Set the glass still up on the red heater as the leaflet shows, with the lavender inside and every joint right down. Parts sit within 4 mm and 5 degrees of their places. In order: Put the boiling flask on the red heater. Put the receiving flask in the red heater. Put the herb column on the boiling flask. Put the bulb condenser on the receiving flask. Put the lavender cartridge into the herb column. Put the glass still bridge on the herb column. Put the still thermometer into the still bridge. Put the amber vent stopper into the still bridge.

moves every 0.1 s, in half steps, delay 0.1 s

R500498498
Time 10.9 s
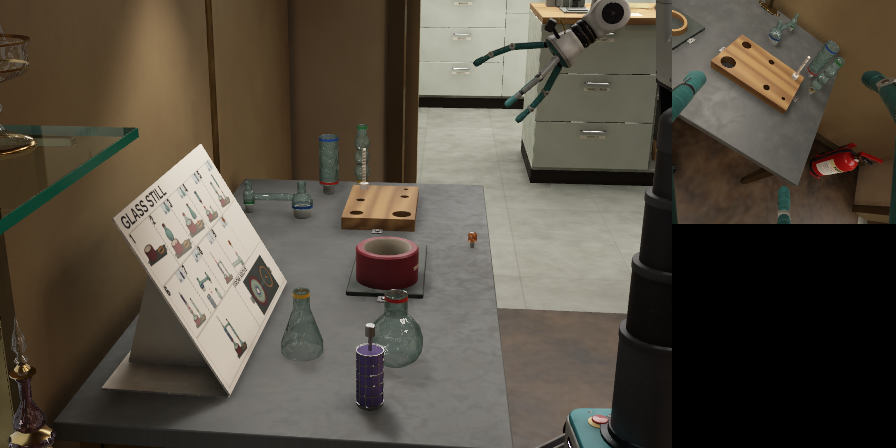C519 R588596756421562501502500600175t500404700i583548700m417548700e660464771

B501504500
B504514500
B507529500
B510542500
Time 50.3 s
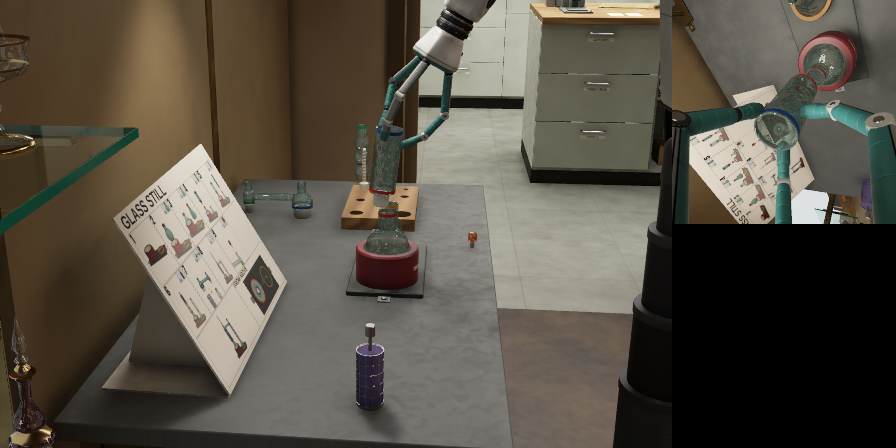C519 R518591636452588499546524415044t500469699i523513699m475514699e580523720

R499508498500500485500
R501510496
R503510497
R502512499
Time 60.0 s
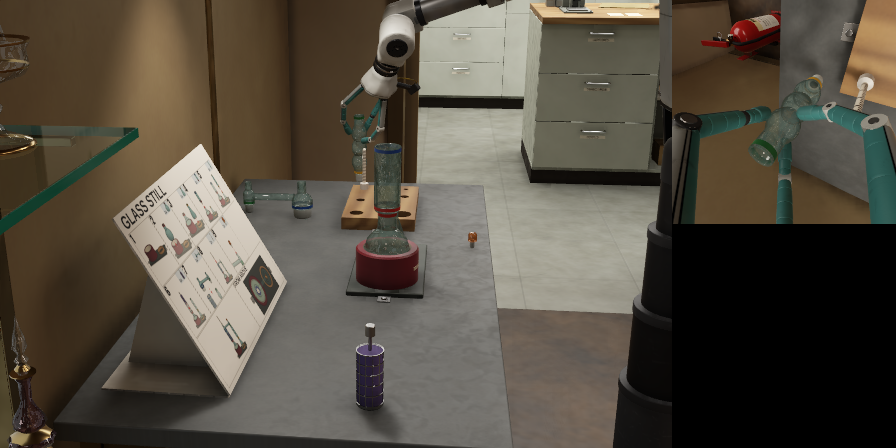C519 R506621780472584547447528420033t500478699i519511699m479513700e607523731

R434430385500474500500t500510497i489494496m513490495
R447438373498472500500
R468446362499472498500
R489452355500472498500e505484503
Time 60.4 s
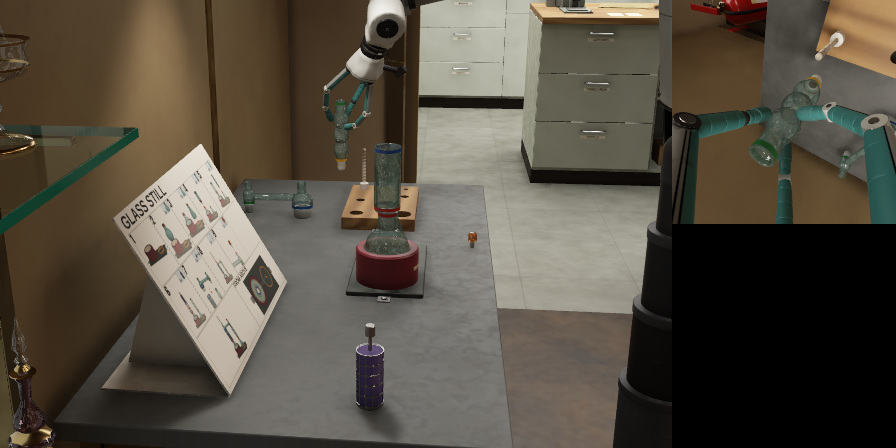C519 R495610764466584543459528413033t500478699i519511699m480513699e605522731

R510458352500474500500
R527464352500474500500
R539468353498474500500
R545470353499472498500
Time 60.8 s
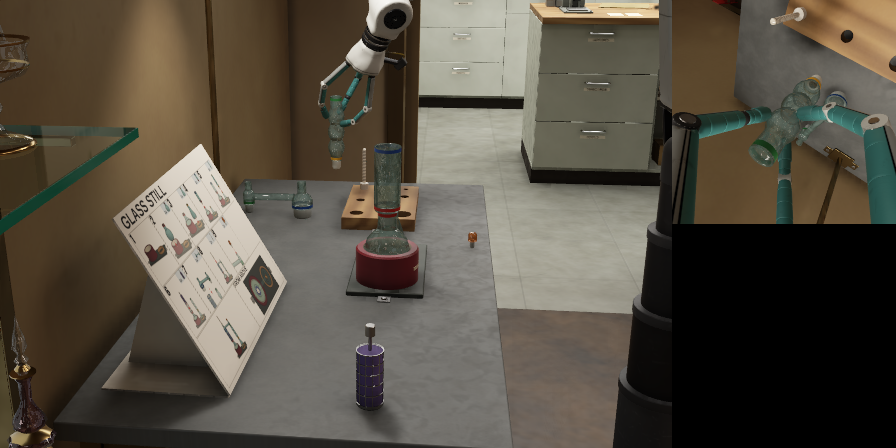C519 R494604741461584537472528408033t500478699i519511699m480513699e607519732

R551474354499472498500
R557476355499472498500
R560478358498472500500
R562480359498472500500
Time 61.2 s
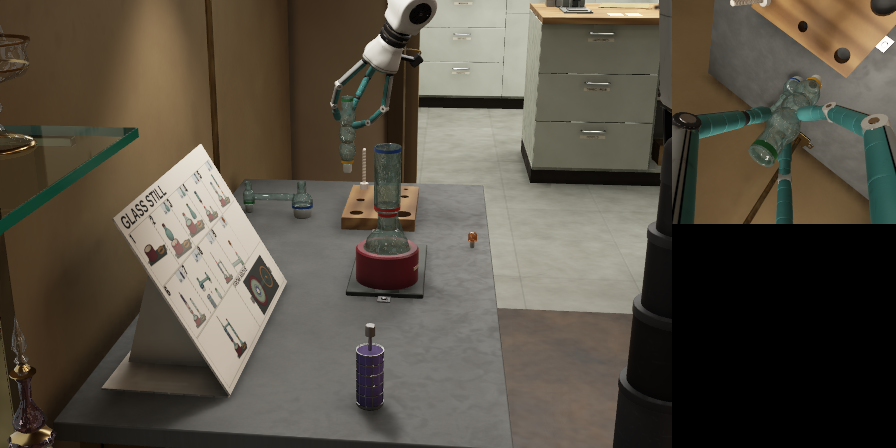C519 R501600718456584531486528405033t500478699i519511699m480513699e611518733

R564482359498474500500
R564482357499472498500
R564484359499472498500e489500495
R561486361499472498500e483500496
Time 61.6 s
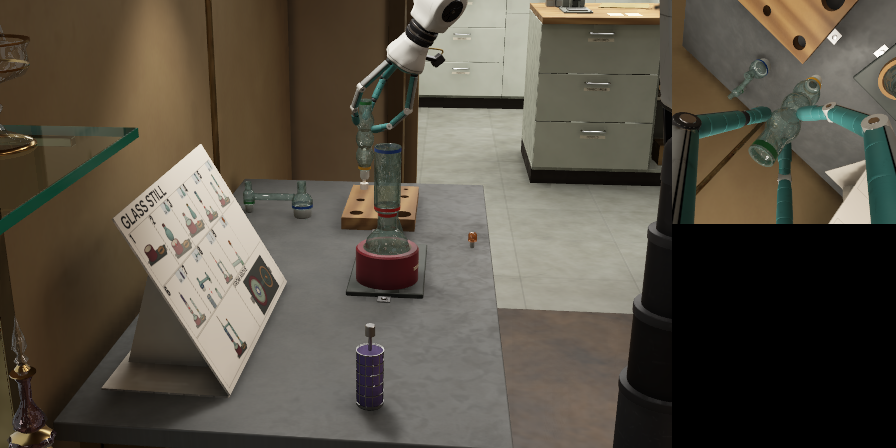C519 R510597696452585524500527404033t500478699i519511699m480513699e612518733

R559492370499476498500e475502494
R552498383500478500500
R540508413500484500500
R527514443500488500500
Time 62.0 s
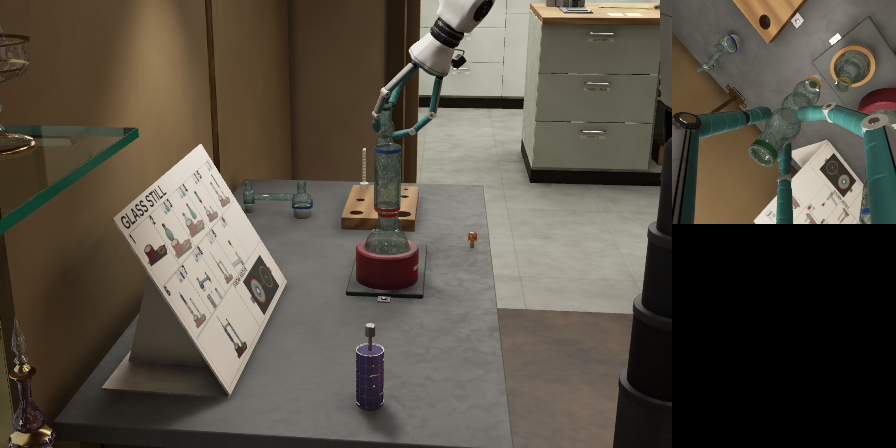C519 R519596675450585517513527405033t500478699i519511699m480513699e608518732

R516512469
hold
hold
hold
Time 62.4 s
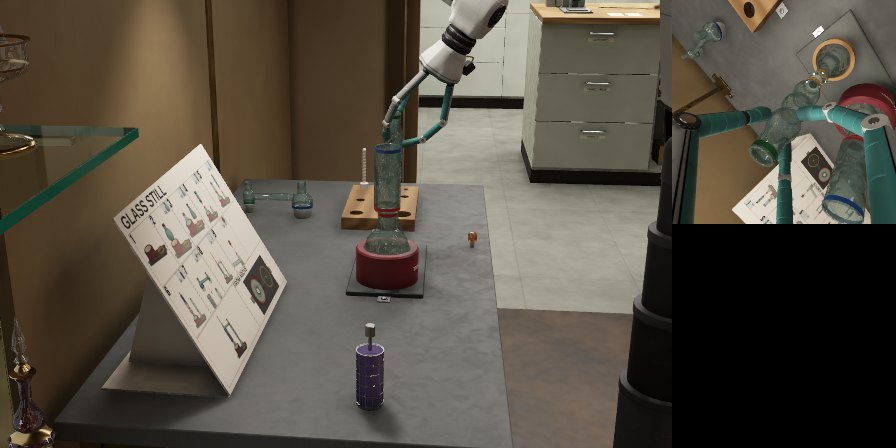C519 R522598668449585514518527405033t500478699i519511699m480513699e605520731

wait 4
R500498498
hold
hold
R502498499
hold
hold
R502500499
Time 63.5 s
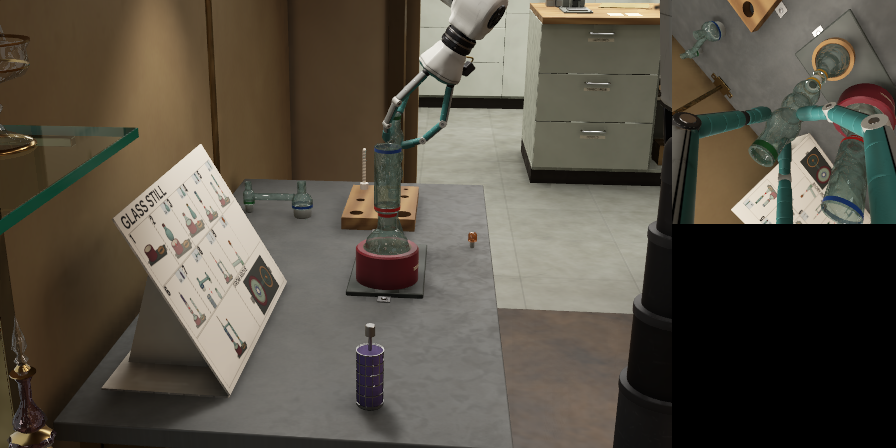C519 R522599668449585514518526405033t500478699i519511699m480513699e605520731

R500504498498500500500
R500508500496500501500
R502510500
R502510500
R502510499
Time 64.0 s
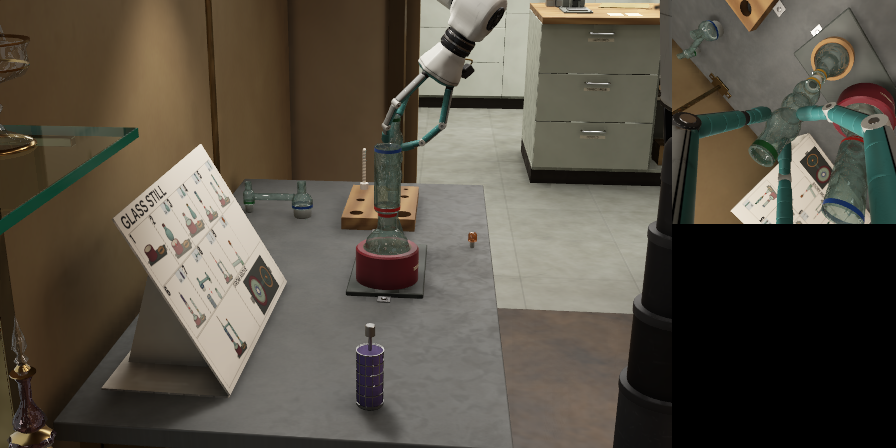C519 R521600668449585513518525405033t500478699i519511699m480513699e606520731

R502512499
R503512497
R502512499
R500510498
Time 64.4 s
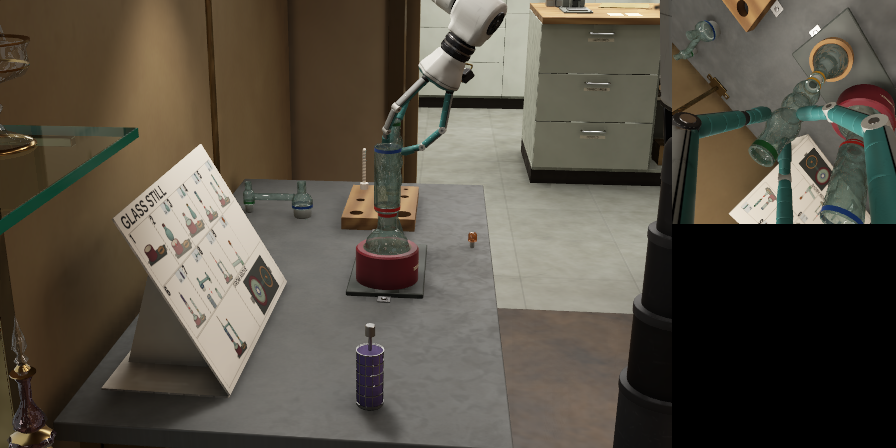C519 R521602668449585512518525405033t500478699i519511699m480513699e606521731

R500510498
R503512497
R503512497
R503512497
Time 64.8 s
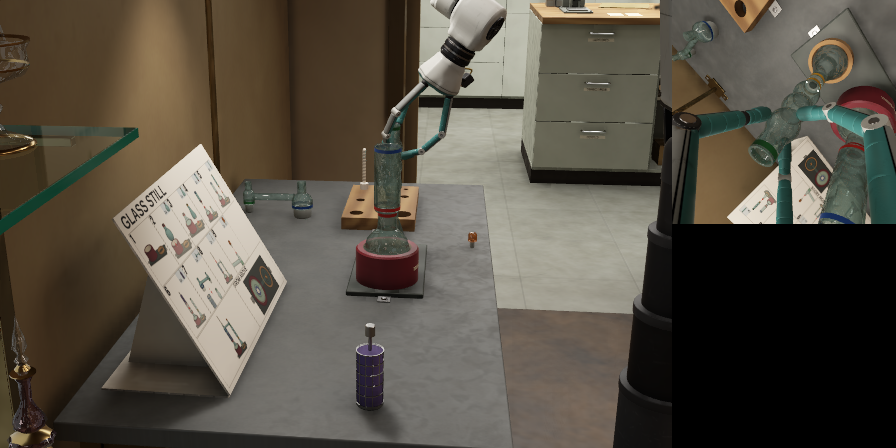C519 R521604669449585512518525405032t500478699i519511699m480513699e606521731

R500508498
hold
hold
R503498497
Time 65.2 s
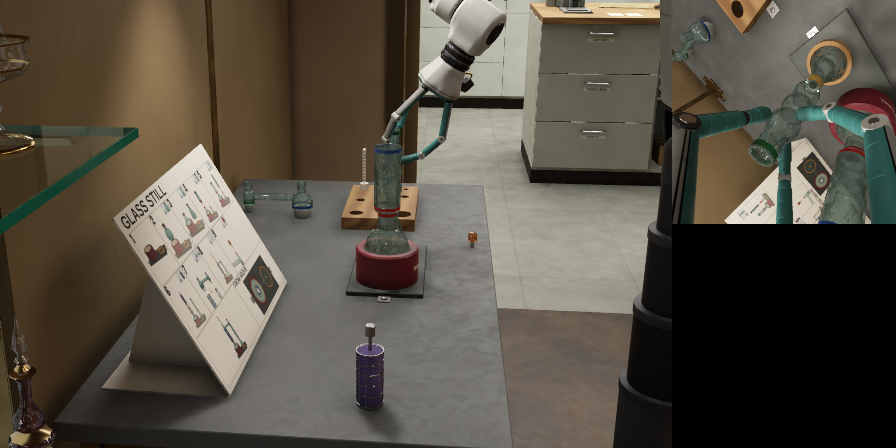C519 R521606668449585512518525405032t500478699i519511699m480513699e606522731

Ri490494497m514490495
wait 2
Rt500505499i495497499m507495498
Rt500501500i499500500m500500501
Rt500499500i501500500m499500500
Rt500498500i501501500m499501500
Rt500498500i502501500m499501499
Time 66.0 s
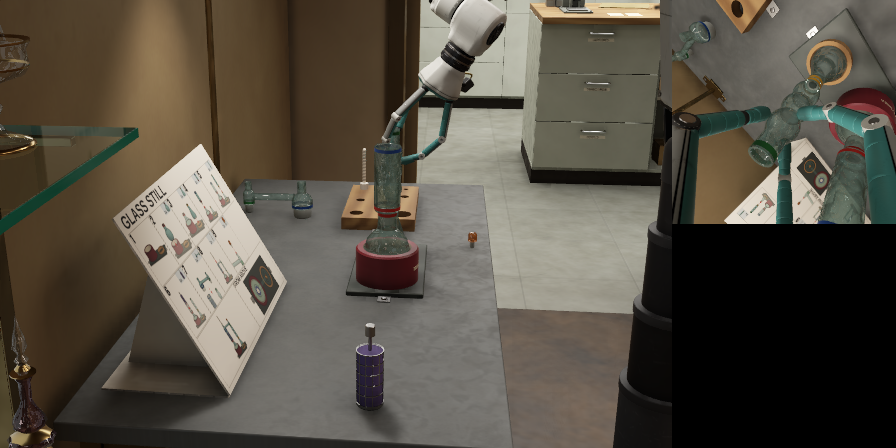C519 R521606668449585512518525405036t500476699i520512699m478514700e606522731

Rt500498500i503501500m498501500
Rt500498500i502501500m498501500
Rt500498500i502501500
Rt500498500i502501500m499500500
Rt500498500i502501500
R502486499t500494500i505503500m496502500
R502462499i505503500m496502500
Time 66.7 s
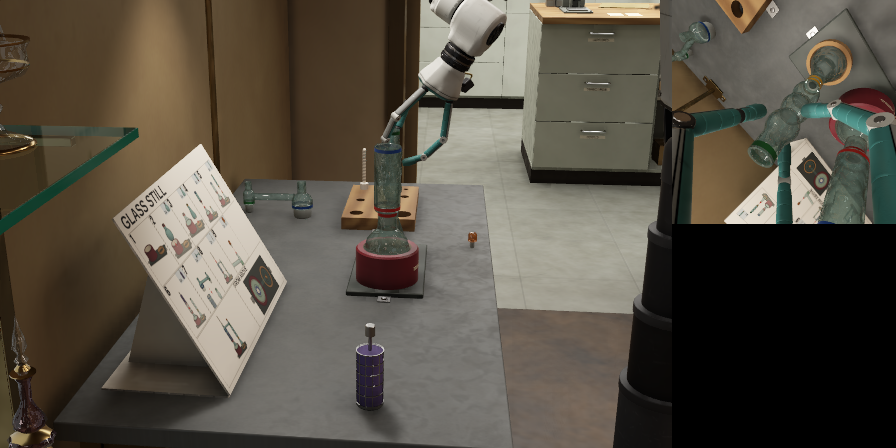C519 R521606668449585512518525405044t500472699i524514699m475515700e606522731

R500432490500498498500
R497408472499498496500
R493400445498496491500t500504500i496498500m504497500e459480490
R487404410499494487500i496498500e414486472
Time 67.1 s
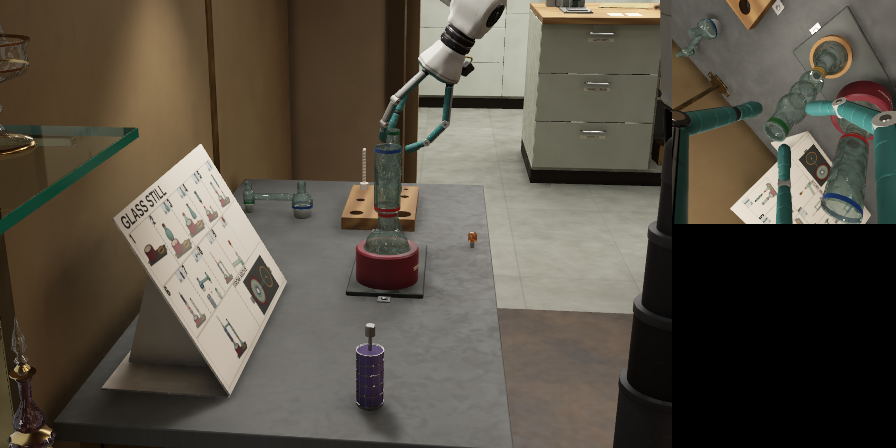C519 R521597667450586512519524405053t500467699i529517699m472517700e606520731

R484416383500492485500t500504500m504497500
R480430363500492484500t500504500i496498500m504498500
R480444355500492484500t500504500
R482462349500492485500t500500501i500499500m501499500e355502404
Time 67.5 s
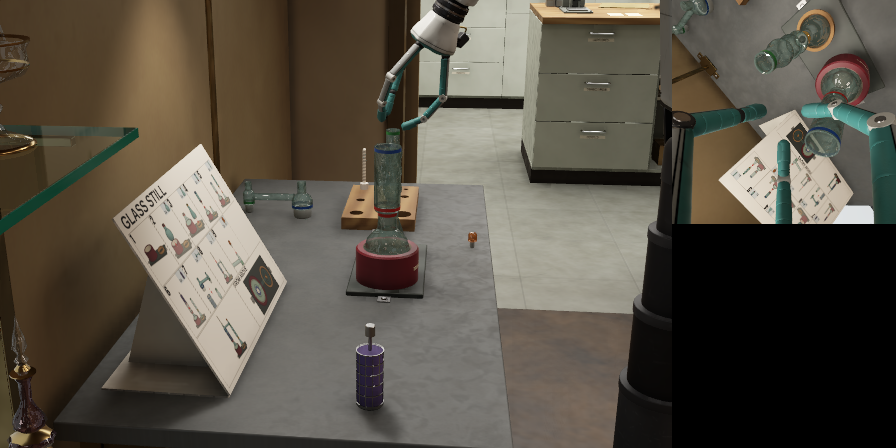C519 R519585652455589509524522405043t500472699i524514699m477513700e589519725

R480480347500492485500t500504499i495497499m507496498
R482498347500492485500t500502500i499499500m501500500
R482514347498490485500t500504499i497498499m504498499
R482526347498490485500t500499501i501501501m497502501
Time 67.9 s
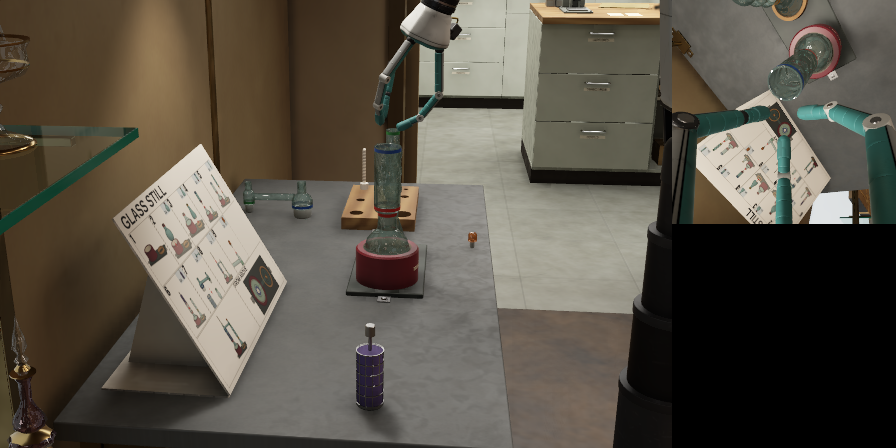C519 R516582626464593507531519407033t500476699i520512699m481511699e565520708

R484536348498490485500e413526377
R484540350498492485500e422524373
R485546352500492485500
R485548354498492485500
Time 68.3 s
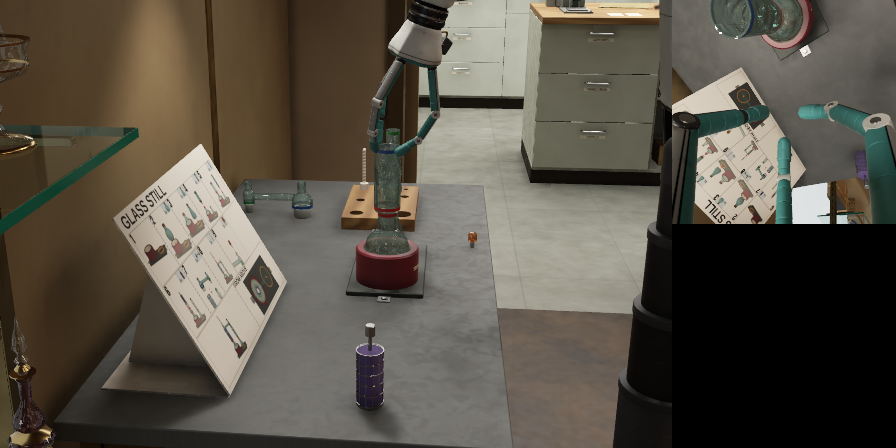C519 R513588603472596505537515408036t500475700i521512700m479512699e550524688

R485554354498490485500
R485556354498490485500
R484558356497492487500
R484560356497492487500
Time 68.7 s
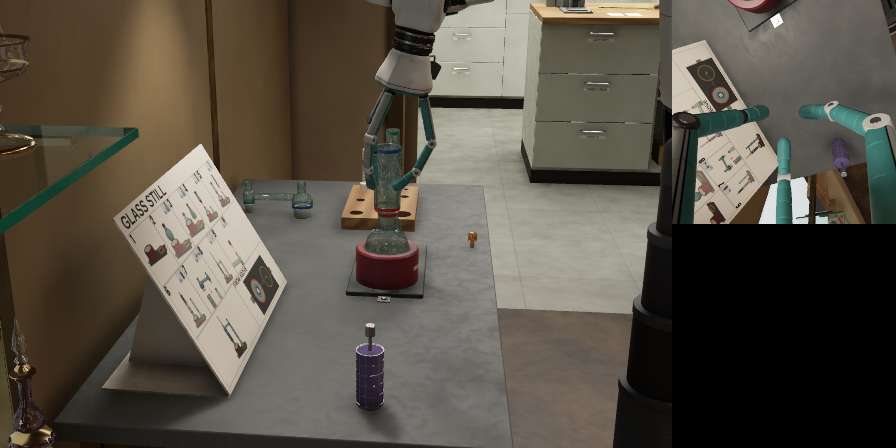C519 R511595583479598503541512410036t500475700i521512700m479512699e541529667

R486562358497492487500
R486564358498492485500
R485564360498492485500
R485566360497492487500
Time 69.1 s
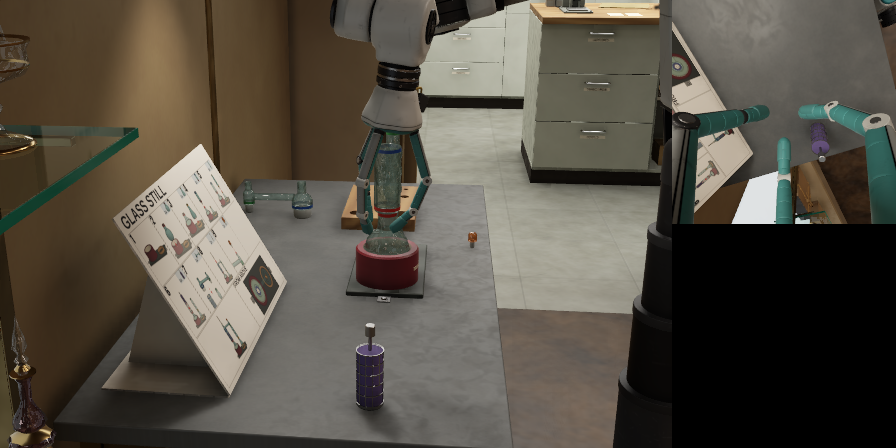C519 R508606558489599502546507412036t500475700i521512700m479512699e538535646

R487566363497490487500
R488564367499490489500
R490558384499492489500
R490546407498494493500
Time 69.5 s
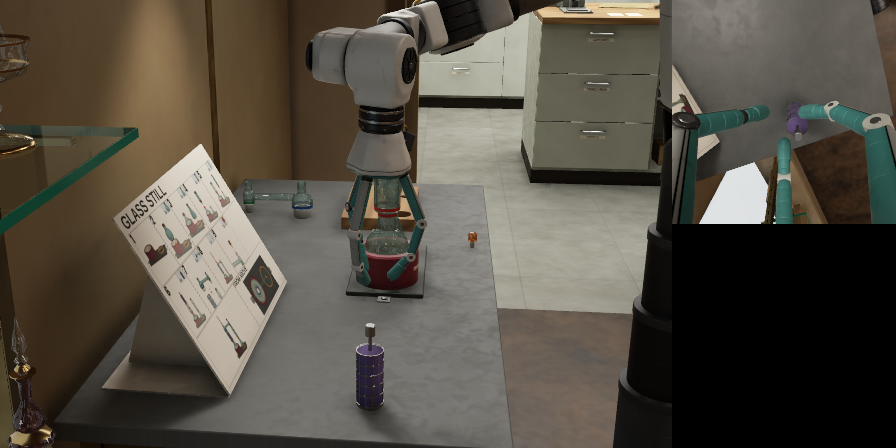C519 R506617537497600501551502414036t500475700i521512700m479512699e541539622

R495532437497496495500
hold
hold
hold
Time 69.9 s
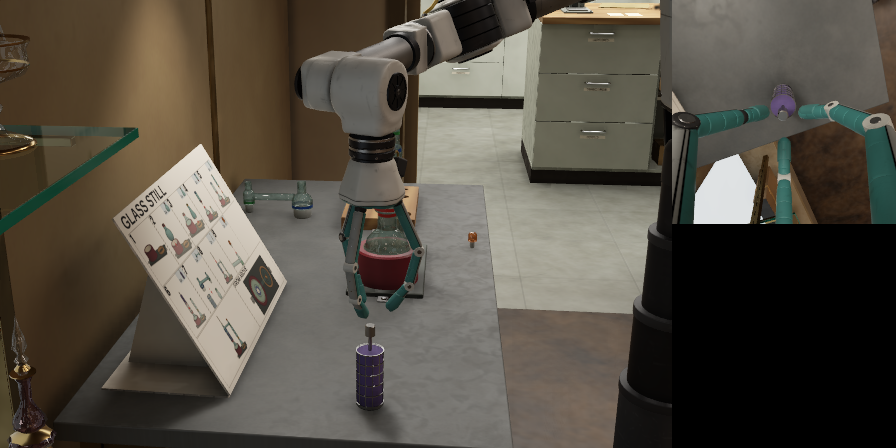C519 R506622527501600500553500415036t500475700i521512700m479512699e545539607

R500498498
hold
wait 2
R502508500
R500518500502502500500t500504500i498498500m502499500
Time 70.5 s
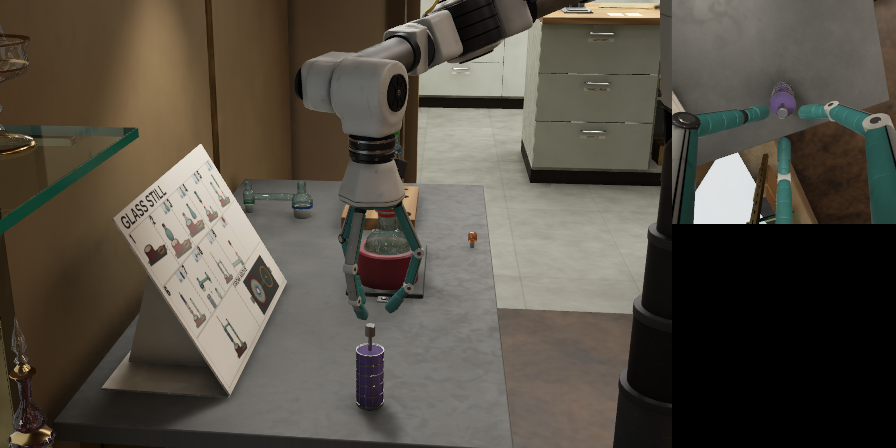C519 R505622526500600500553500415036t500475700i521512700m479512699e545540606

R500530500t500505500i496497500m504497500
R500536500t500502499i498499499m502499499
R502534500t500506498i492496498m508495498
R502528500t500502500i498499500m501499500
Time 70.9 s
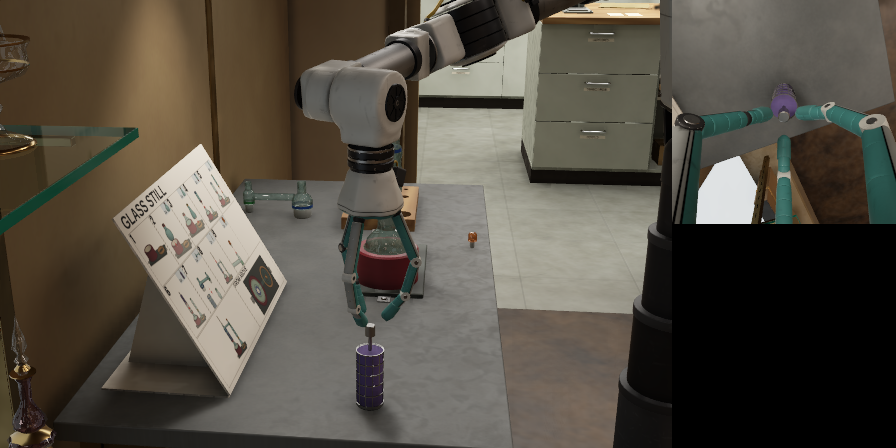C519 R505626526500600500552500415029t500479700i518510699m482510699e546541605

R502516500t500506499i494497499m505497499
Rt500498501i502501501m497502501
Rm498501501
R502500500t500500501i500500501m500500501
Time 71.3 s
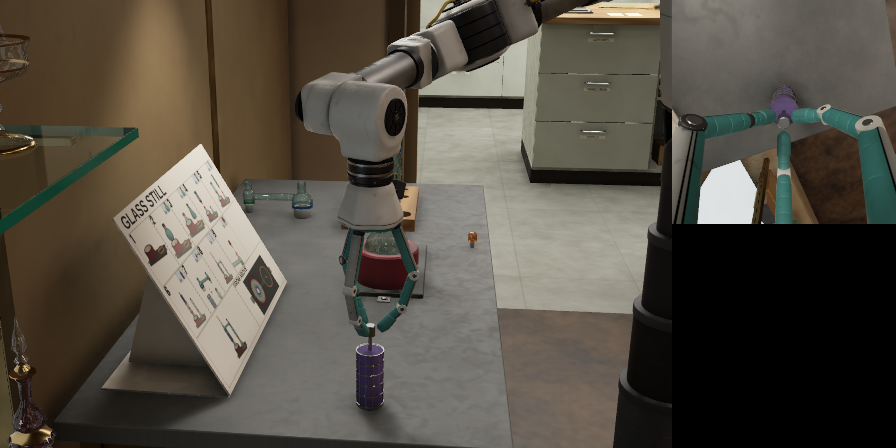C519 R505630526500600500552500415019t500484699i514508698m486508698e547542604

Rt500504500i497498500m503498500
Rt500505500i496498500m504498500
Rt500505500i496498500m504498500
Rt500504500i497498500m503498500
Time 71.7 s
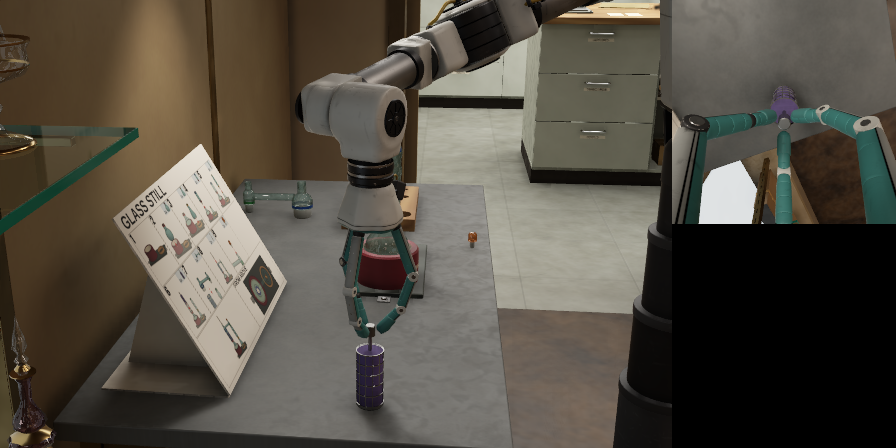C519 R505630526500600500552500415018t500485699i513508699m486508699e547542604

Rt500501500i501500500m500500501
Rt500504498i495497498m505497498
Rt500505498i493496497m506496497
Rt500504499i494497499m505497498
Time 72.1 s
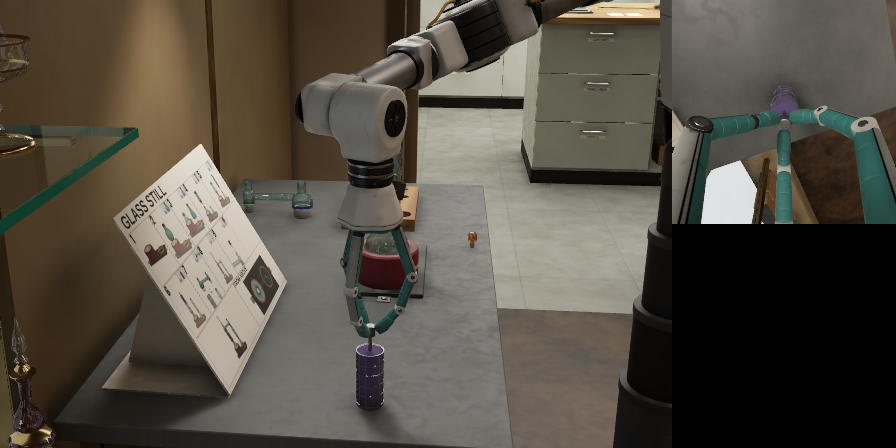C519 R505630526500600500552500415012t500488699i511506699m489507700e547542604

Ri495497499
Rt500504499i495497498m505498498
Ri494496498m506497498
hold
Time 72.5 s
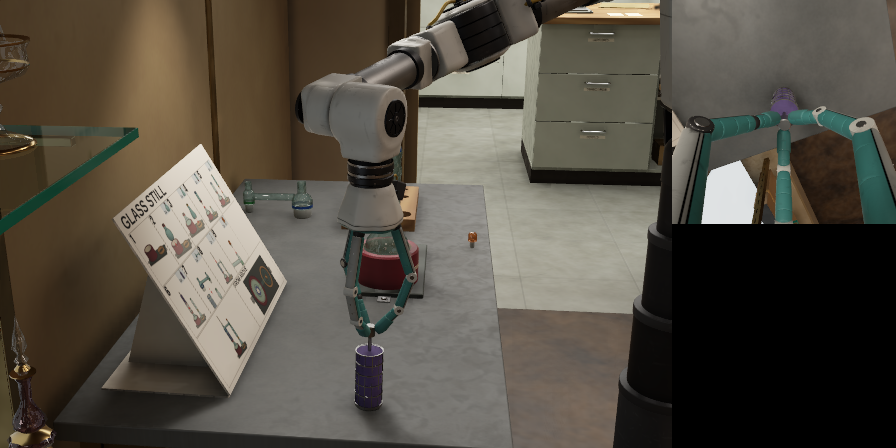C519 R505630526500600500552500415010t500489699i510506699m489506699e547542604

hold
Rt500505498i493496497
Rm506497498
R504498501
Rm507496498
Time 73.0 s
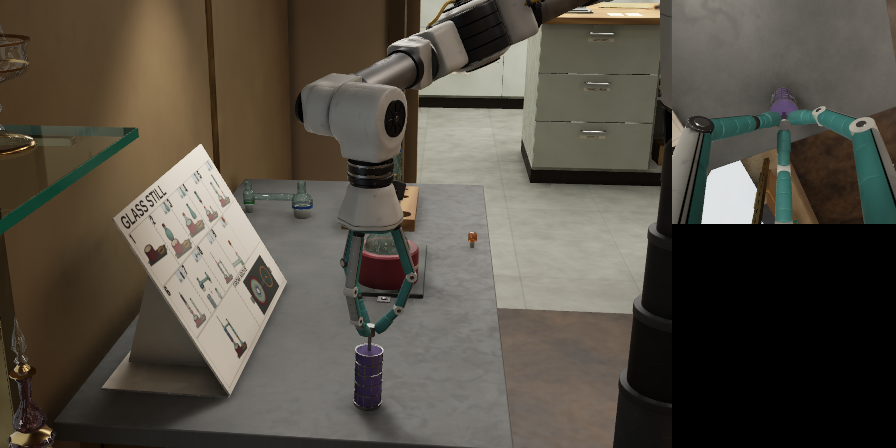C519 R505630526500600500552500415010t500490699i510506699m489506699e547542604

hold
hold
hold
R503474503
R504448509i492496497
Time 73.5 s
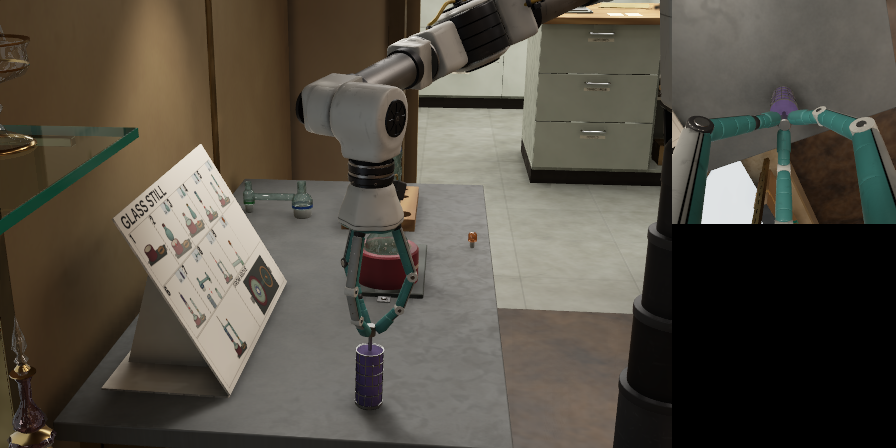C519 R505630527500600500552500415010t500490699i510506699m490506699e547543604

R506418532
R510400558i492495497m508496497
R516394586500502500500t500505499
R519392604t500506499i491495497
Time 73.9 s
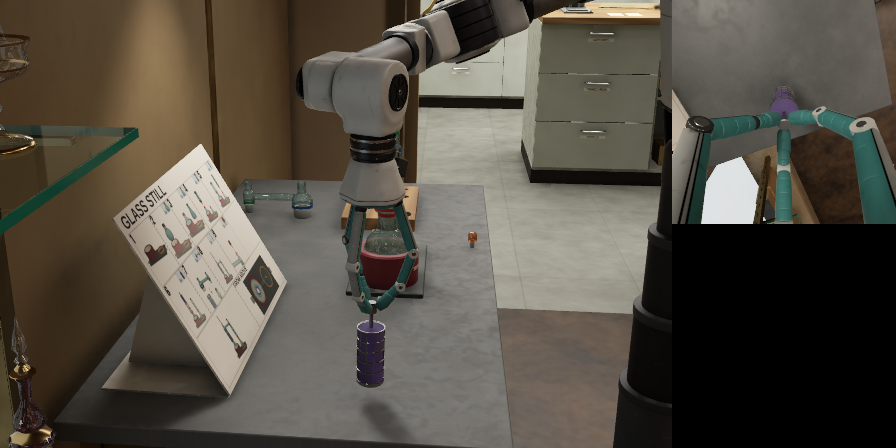C519 R506621530500600500552500415010t500490699i510506699m490506699e544539611

R523396615t500506498
R524400619
R523404621500502498500i491495496
R523406623
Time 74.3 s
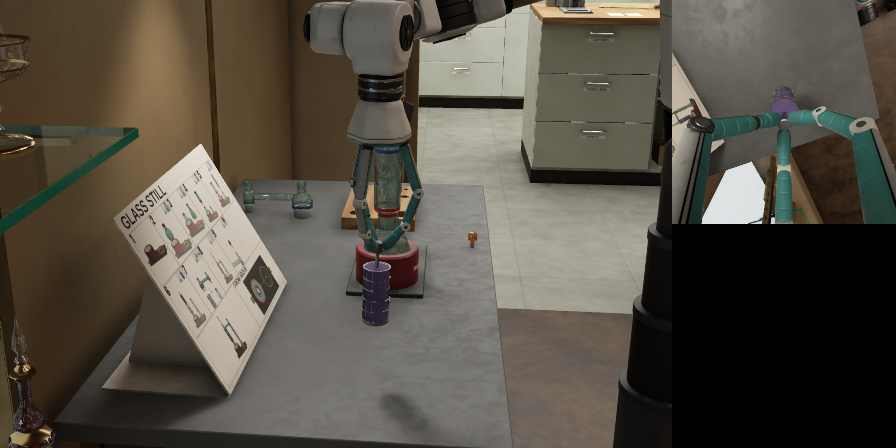C519 R508605547499600500552500414010t500490699i510506699m490506699e538534631

R522410625
R524410626
R522412625502502499500e510454616
R522414625e516442617
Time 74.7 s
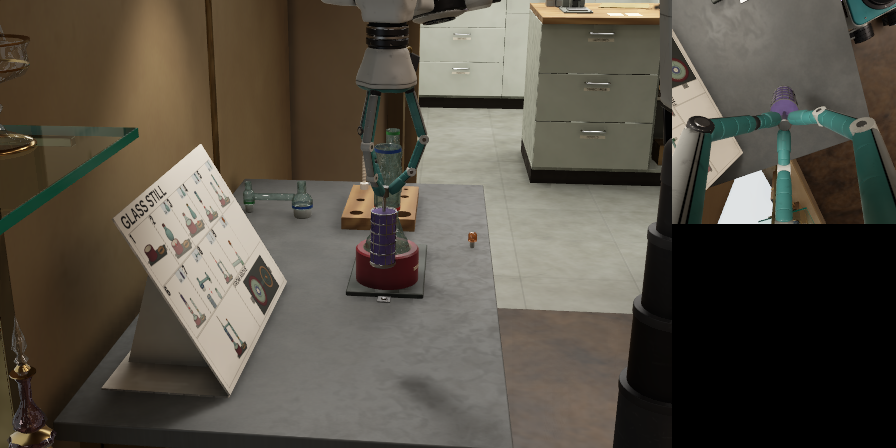C519 R512591566499600499551500414010t500490699i510506699m490506699e538529652

R520416627e522436617
R520418629e532424621
R520418629500502498500e539430617
R517420630e548442615
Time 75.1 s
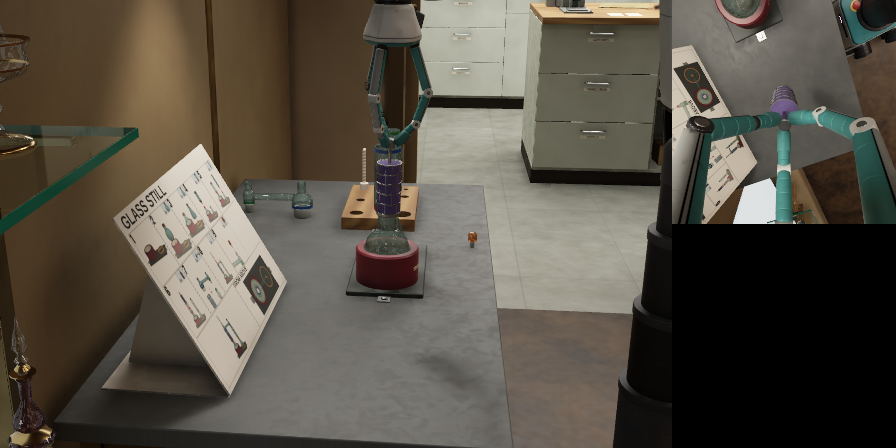C519 R514578586499600500550500414010t500490699i510506699m490506699e541520670

R515424631e555452611
R512428635e563446612
R507436638502502499500
R504444639
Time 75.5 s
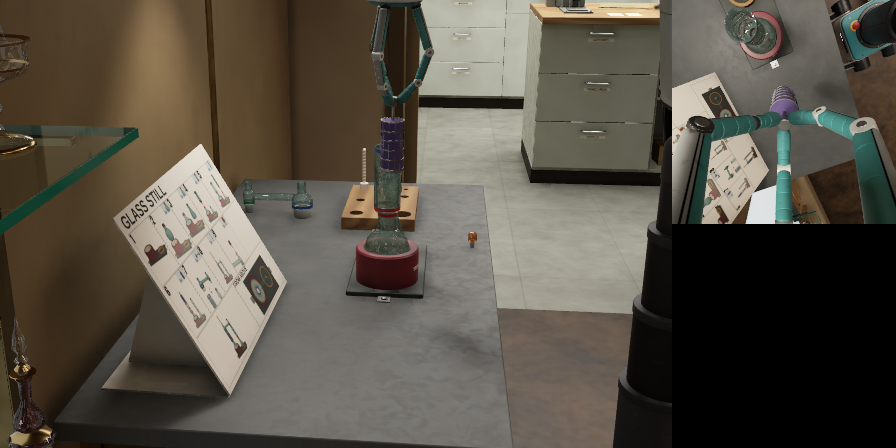C519 R516567605499600499550500413010t500490699i510506699m490506699e549511689

R500458634
R499474621
R500500591e555498559
R501518556
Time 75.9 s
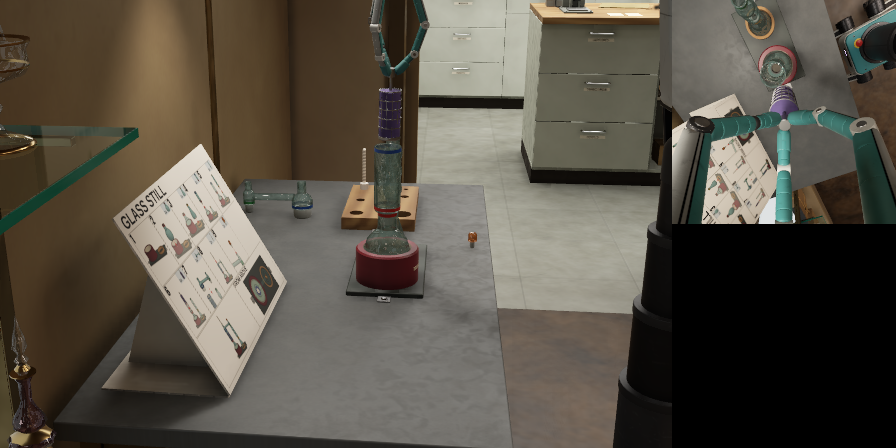C519 R517559629500600500549500413010t500490699i510506699m490506699e560506703

R502520525
hold
hold
hold
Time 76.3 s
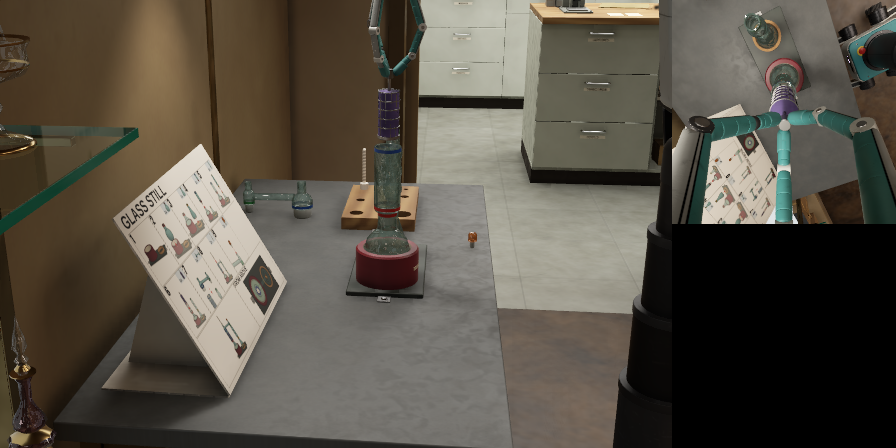C519 R516561636500600500549500413010t500490699i510506699m490506699e565507708

R502498499500502500500
hold
hold
R500506498
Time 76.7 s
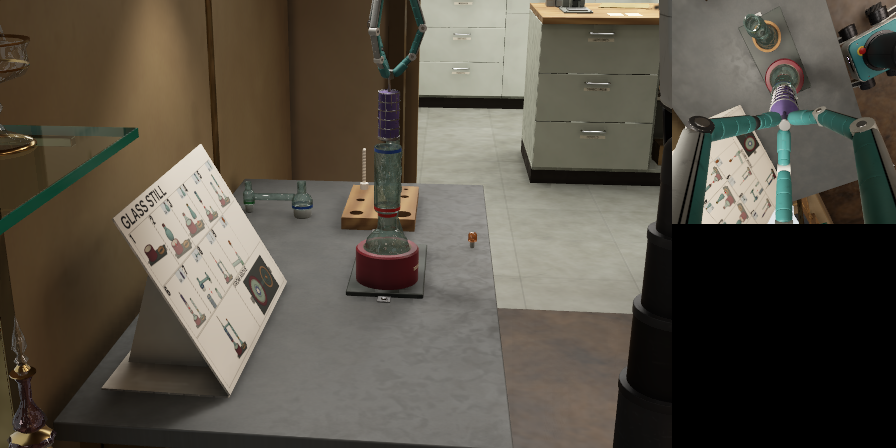C519 R517562637500600500548500412010t500490699i510506699m490506699e565507708

R499516498
R499524498
R500528498
R503530497499500498500
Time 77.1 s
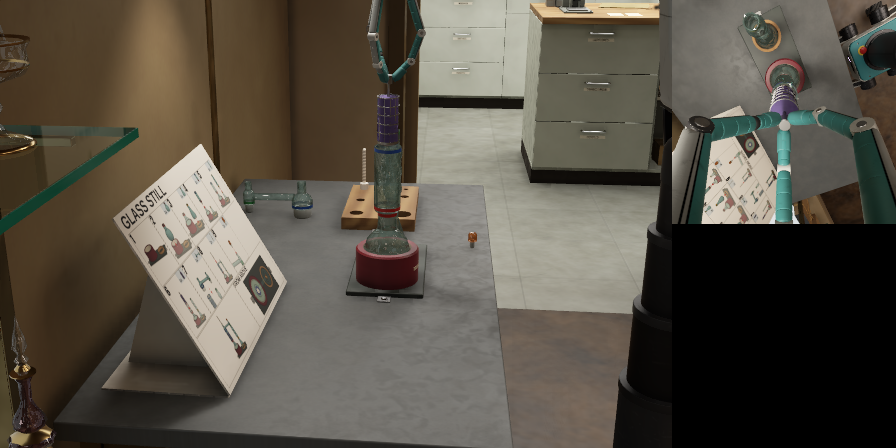C519 R516564637500600500548500412010t500490699i510506699m490506699e565508708

R503534497
R503546497
R500562498
R503574497
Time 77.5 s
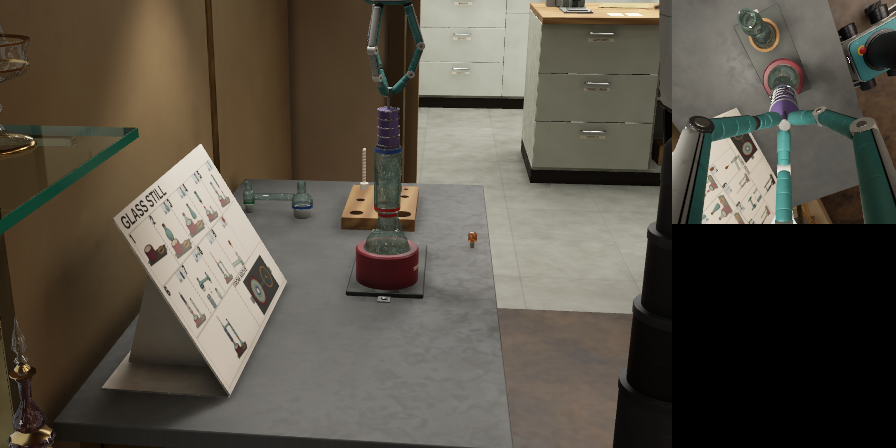C519 R516569636501600499548499412010t500490699i510506699m490506699e565510709

R502578499
R503582497
R503580497
R503570497
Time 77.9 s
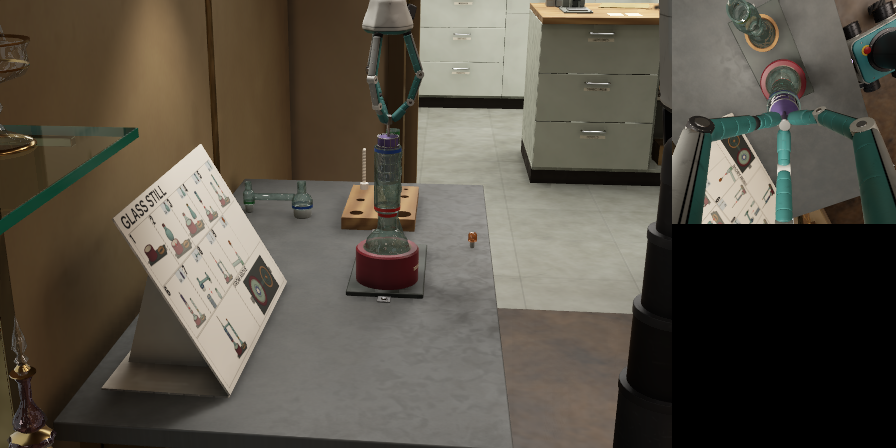C519 R516583636501600499548499412010t500490699i510506699m490506699e566516709

R503558497
R502542499
R502530499
hold
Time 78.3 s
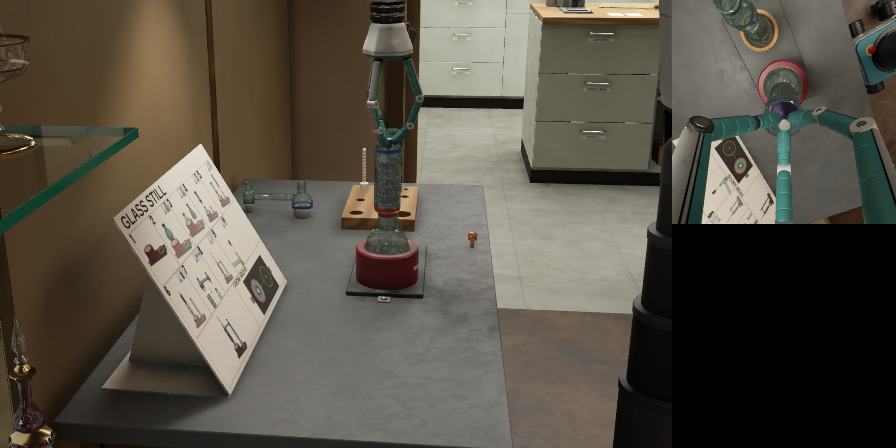C519 R516592636501600499548499412010t500490699i510506699m490506699e566520709

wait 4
R503500497t500504499i493496497m506497498
Rt500501499i497499499m502499499
Rt500499500i501500500m499500500
Rt500499500i501501500m499501500
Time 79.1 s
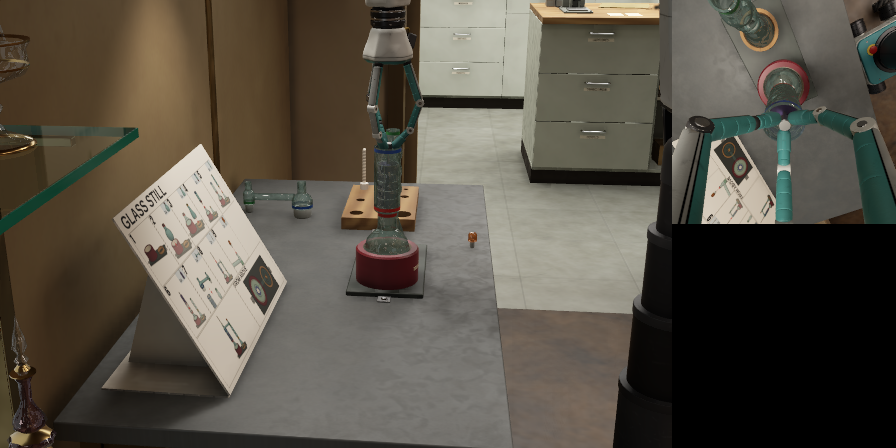C519 R516594636501600499548499412010t500490699i510506699m490506699e566521709

R502496499
R500478498t500499500i501501500m499501500
R496460499498504501500t500497500i502501500m497502500
R477448502492512500500t500491500i508504500m492504500
R453450507486522499500t500488500i510506500m490505500
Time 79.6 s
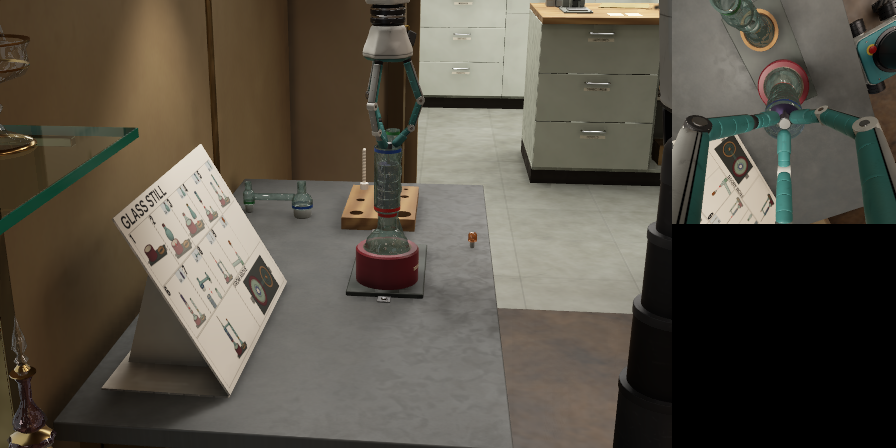C519 R516592636501600499548499412015t500487699i512507699m488507699e566520709

R421466509480530497500t500490501i508505501e498492500
R400488512476534498500
R390514512474538498500m499501500
R390536512473538500500
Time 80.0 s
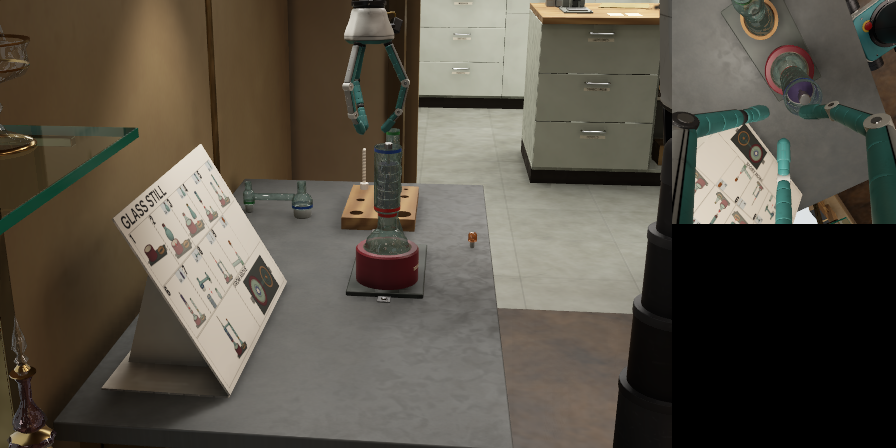C519 R506586637502599490536490407038t500475699i522513699m478512699e566519709

R394554511473540500500
R399564510473540500500
R403572509473540500500
R407578508473540500500
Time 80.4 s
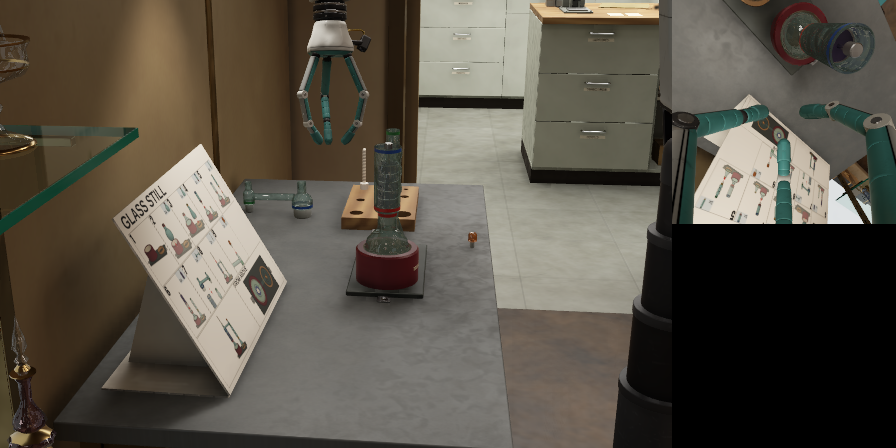C519 R489593638500597475515476404038t500475700i522513700m478513699e563524706

R410582506473540500500
R412584505473540500500
R419582504475538500500
R427578504477536501500
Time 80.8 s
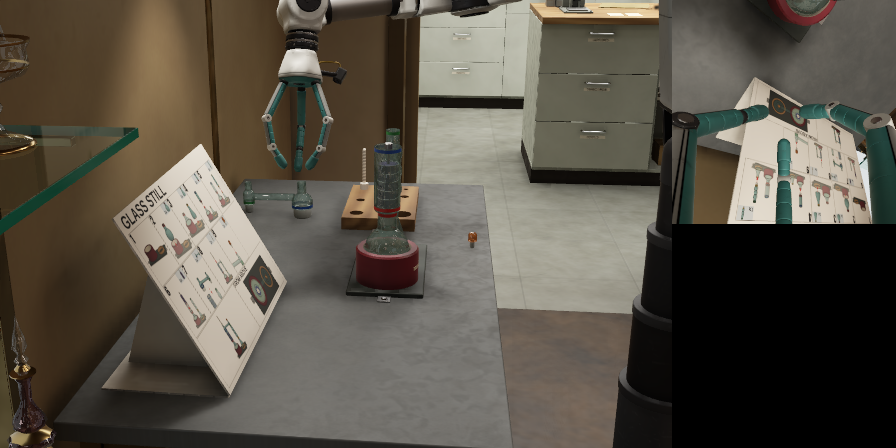C519 R474605639495592462495462408038t500475700i522513700m478513699e560533700

R441562504481530501500
R458548502485524500500
R475528502
hold
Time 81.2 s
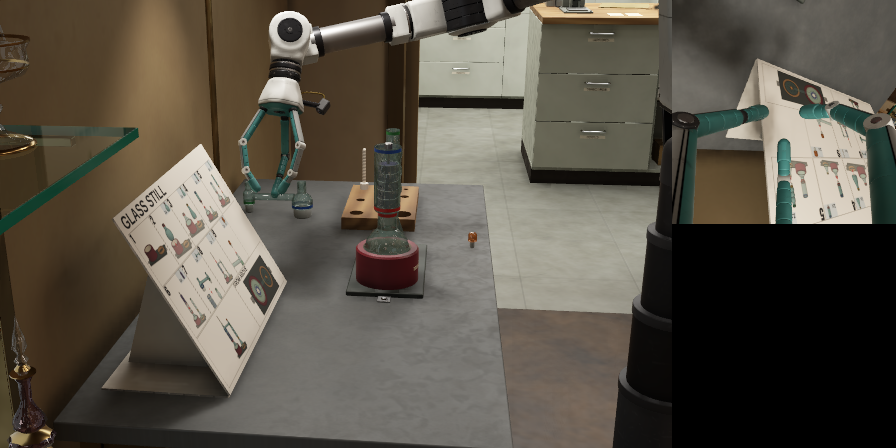C519 R463616639488588453479452415038t500475700i522513700m478513699e558541694

hold
hold
hold
hold
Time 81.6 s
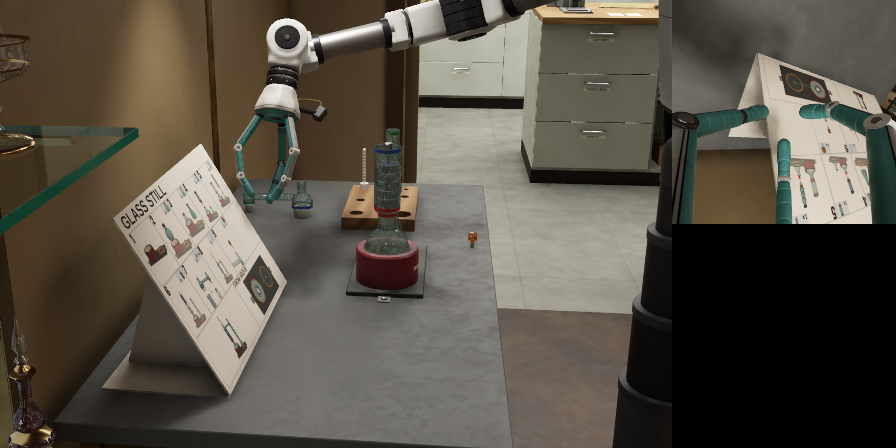C519 R461618639486587452477450417038t500475700i522513700m478513699e558542693

hold
R503496497
R503496495
hold
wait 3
